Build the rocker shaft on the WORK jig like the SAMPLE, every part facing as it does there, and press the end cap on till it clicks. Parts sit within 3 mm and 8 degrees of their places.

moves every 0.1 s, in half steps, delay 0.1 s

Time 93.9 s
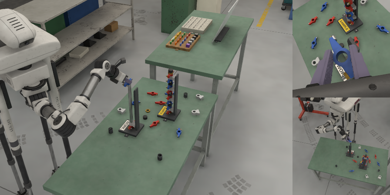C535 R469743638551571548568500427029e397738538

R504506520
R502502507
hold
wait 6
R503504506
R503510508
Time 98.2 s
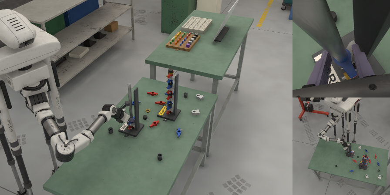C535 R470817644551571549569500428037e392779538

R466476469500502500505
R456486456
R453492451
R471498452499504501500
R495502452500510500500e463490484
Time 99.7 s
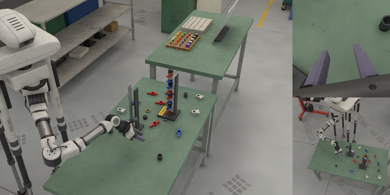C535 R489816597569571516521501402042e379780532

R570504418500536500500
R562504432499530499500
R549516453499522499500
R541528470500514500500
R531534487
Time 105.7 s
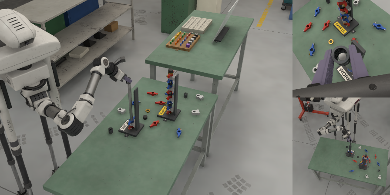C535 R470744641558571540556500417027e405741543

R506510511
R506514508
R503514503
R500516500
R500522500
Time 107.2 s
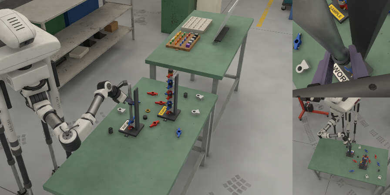C535 R470784643558571540557500418027e400764540

R500602500
R499594499
R499574499
R500554500
R500532500
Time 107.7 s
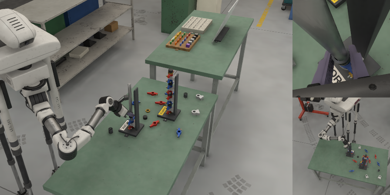C535 R470808643558571540557500418027e395779540

R500516500500500500510
R500506500500500500508
hold
hold
R500500500
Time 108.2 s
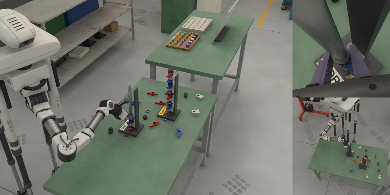C535 R470813644558571540557500418035e394781541

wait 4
R497486497
R491472495
R477470484
R461478475
R449486467
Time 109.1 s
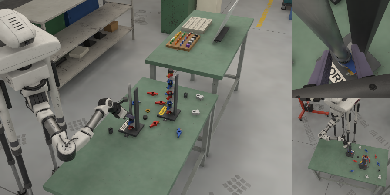C535 R468809642558571540557501418035e393780539

R446490470500502500500
R457494490497506503500
R474496517497510506500
R492498553495516509500
R504500578493522510509
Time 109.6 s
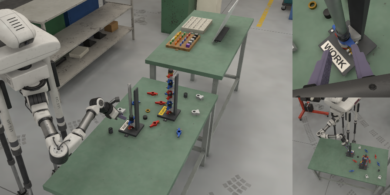C535 R457806638558572537554500416035e386779535

R508500600493528513500
R510500610493530513500
R509500614495532512500
R510502616496534510500
R509508614499534504500e582474647
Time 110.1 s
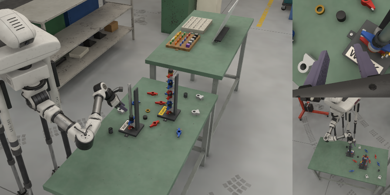C535 R459806662557580520533500405044e416779562

R510512613500534500500e572440640
R513520610501534490500e560418635
R517528608501530484500e544428638
R521534604501524482500e525448632
R522534597502516483500e509476620
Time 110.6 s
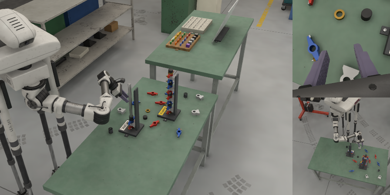C535 R462811689562578501504499400044e433766598

R523532581501510487500e499494595
R521534563501506490500e494510571
R524542539e493518543
R525552520e492528523
R524548506
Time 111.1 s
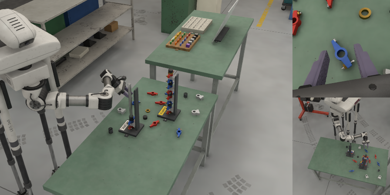C535 R468820708570571495494499400044e433764621

R516536501
R508518500
R503506500
hold
hold
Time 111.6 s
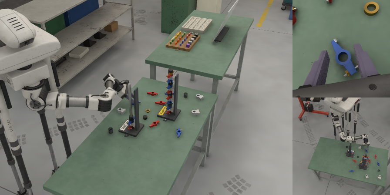C535 R472827709570571496494499400044e432768623

R503506500500496500500
R506512500500494500500
R506520500500494500500
R504522501
R501522501500498500500
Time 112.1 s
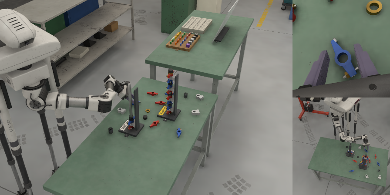C535 R472830709570571498498500400044e432769621

R500518500500500500460
R500512500500500500460
R500506500500500500460
R500502500500500500465
hold
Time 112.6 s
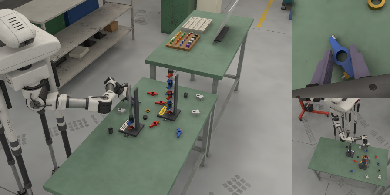C535 R473833709570571498498500400029e432771622

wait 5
R500488500
R500470500
R501444499
R498428493
R495424482500498500500
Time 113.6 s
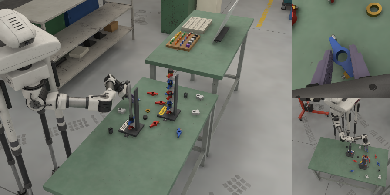C535 R473826708570571498498500400029e432768621

R493424466499496499500
R491422451499494499500
R489414441500492500500
R489410435500488500500e502448418
R488408434500486500500
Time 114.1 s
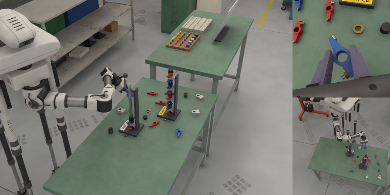C535 R470806698570571502503500400029e435758609

R488408434500484500500
R486408435500484500500
R488408434500480500500
R486408435500478500500
R488408434500474500500
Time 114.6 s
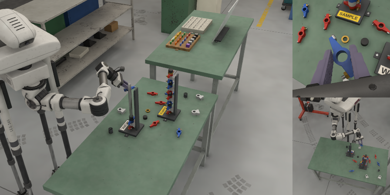C535 R467783682569571513518500402029e432746587

R488408437500472500500
R488410437500468500500
R486410438500466500500
R486410438500464500500
R488412440500462500500
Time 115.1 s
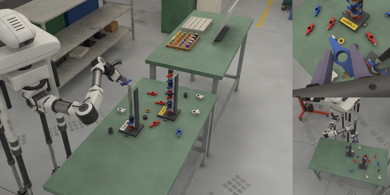C535 R464760666564571531543500410029e421739563

R489418444500464500500
R491430448500468500500
R502452450500474500500
R518472448500480500500
R532492448500488500500
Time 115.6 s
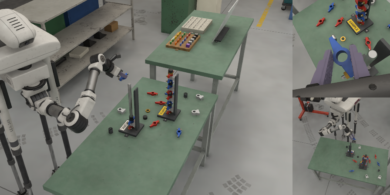C535 R462743652553571547566500425029e410740548

R538504450
R534510460
R523510472
R514506485
hold
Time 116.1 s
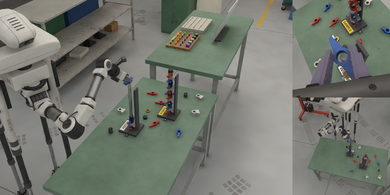C535 R470744642551571549569500428029e405746543

hold
hold
R502504504
R503510508500502500500
R505514507
R500514503500502500500
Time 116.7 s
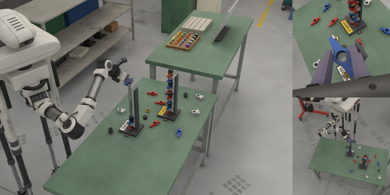C535 R470745643551571548569500427029e406746543

R500516500
R500522500
R500540500
R500562500
R500586500e487562491
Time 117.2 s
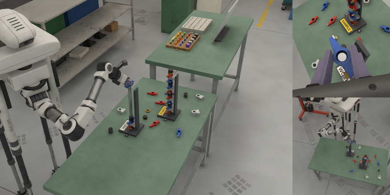C535 R471751643552571548568500427029e405749543

R500604500
R500612500
R500612500
R499614499
R499614499
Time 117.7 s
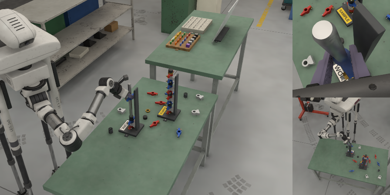C535 R470775643552571548568500427029e400766541

R500608500
R500598500
R499578499
R499556499
R500532500
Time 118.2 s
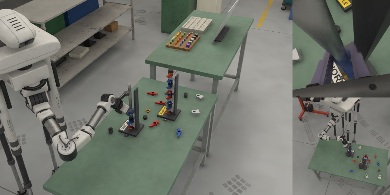C535 R470801644552571548568500427029e394781541

R500518500500500500510
R500506500500500500508
R500502500
hold
R500502500
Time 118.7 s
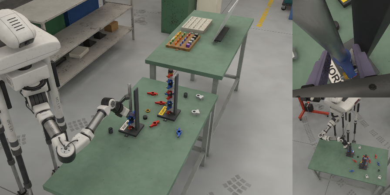C535 R470806644552571548568500427036e392784541

hold
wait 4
R499486499
R494474495
R484470485
R471478473
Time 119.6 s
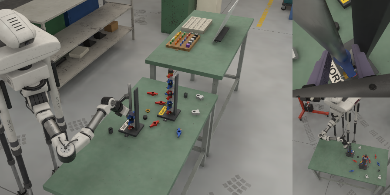C535 R470803643552571548568500427037e392783540

R459484462
R453490457
R456492462
R465492476
R474484498
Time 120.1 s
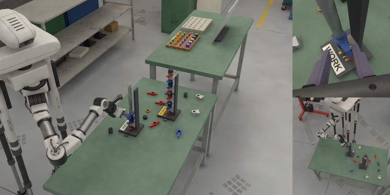C535 R460799635552570548568500427037e381782534

R482474519
R480460539
R477448552
R471438561
R471434563
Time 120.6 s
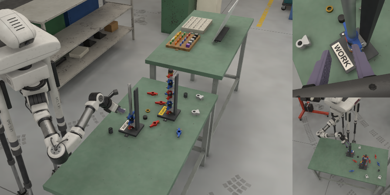C535 R454792640552571548568500427037e386778534

R474440558
R478450548
R484462535
R490474526
R496488513
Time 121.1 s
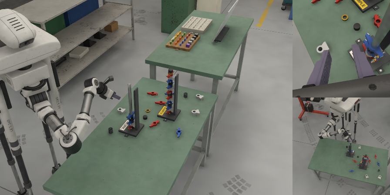C535 R448778653552571548568500427037e401767541

R499496504
hold
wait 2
B498502500
B497505500
B495509500
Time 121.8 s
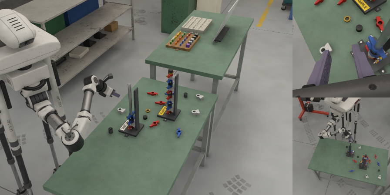C535 R448776654552571548568500427037e403766543

B493512500
R500500500 B490515499
B489518499
B487521499
B486524500
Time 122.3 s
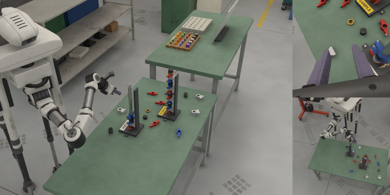C535 R449776661552571548568500427037e404766550

B484526500
B483529500
B481531499
B479534499
B478536499
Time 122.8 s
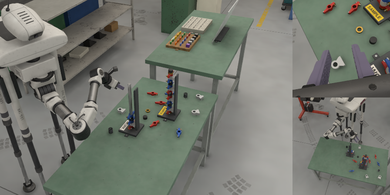C535 R454776676552571548568500427037e409766565

B477538499
B476540499
B474542499
B473543499
B473544499
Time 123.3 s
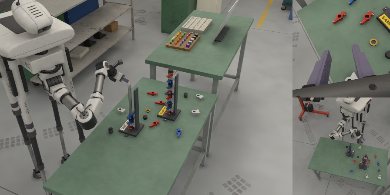C535 R460776697552571548568500426037e414766586

B472546499
B471547499
B470548499
B470549499
B470550498
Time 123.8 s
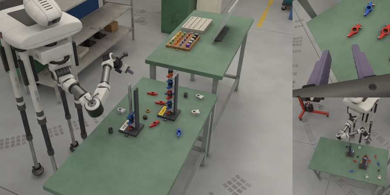C535 R467776723552571548567500426037e421766612

B470550498
B470549499
B470549499
B470549499
B470549499
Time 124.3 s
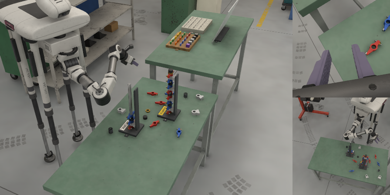C535 R475776750552571547567500426037e429766639

B471548499
B471547499
B472546499
B472545499
B474544499
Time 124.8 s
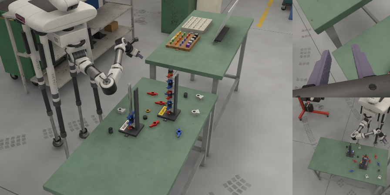C535 R483776777553571547567500425037e436766666

B474542499
B476541499
B476539499
B478536499
B479534499
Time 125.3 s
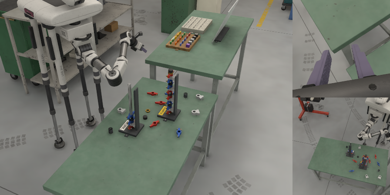C535 R490776800553571547566500425037e443766689

B481531499
B482529499
B484527499
B485524499
B487521500
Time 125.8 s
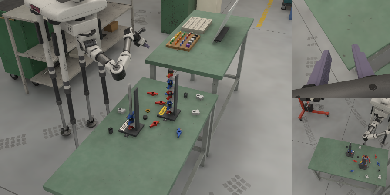C535 R496776817553571547566500425037e448766706

B489518500
B491516500
B492513499
B494509500
B496506500
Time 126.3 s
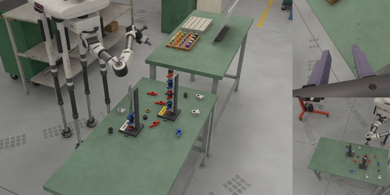C535 R499776827553571547566500425037e451766716

hold
hold
hold
hold
R500506500e500506500
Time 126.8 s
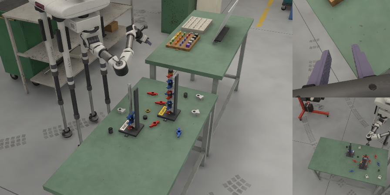C535 R499776828553571547566500425037e451766718

R500522500e500520500
R500538500e500538500
R500552500e500550500
R500556500e497554500
R500552500e497550500
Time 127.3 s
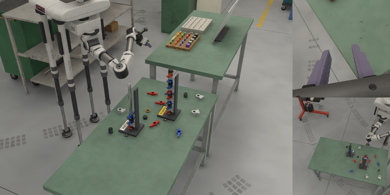C535 R499783829553571547566500425037e451772718

R500542500e500542500
R500528500e504532501
hold
hold
hold
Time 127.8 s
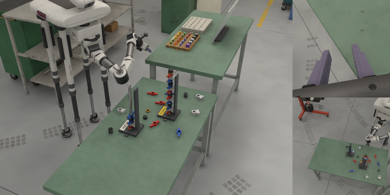C535 R499792828553571547566500425037e451782718

hold
hold
R511504488500504500511
R522508474500510500500
R539512455500518500500
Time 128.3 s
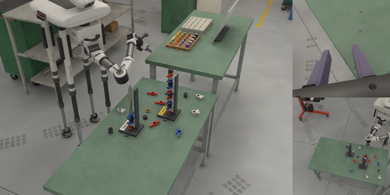C535 R500792827554571546565500424037e451782718

R552516441500526500500
R565520427500532500500
R573522415500536500500
R576522409500536500500
R577522408500536500500
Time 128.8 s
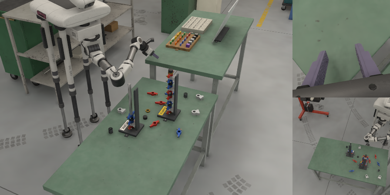C535 R515797810563571531544500410048e445784714

R579524409500538500500
R579524409499538499500
R577524411499538499500
R576522409500538500500
R584530403499540501500
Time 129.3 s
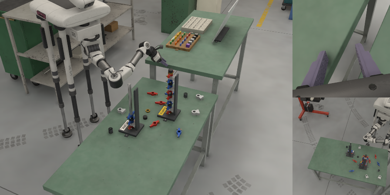C535 R533802788570570510514500401048e442786712

R504506498500500500500
hold
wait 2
R503504503
hold
R500502503
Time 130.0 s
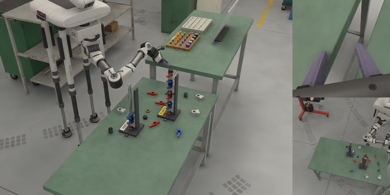C535 R535802786570571509512501401048e441787712

R499500501
R499486499497500500500
R495468493
R488450478
R482448467
R486466474
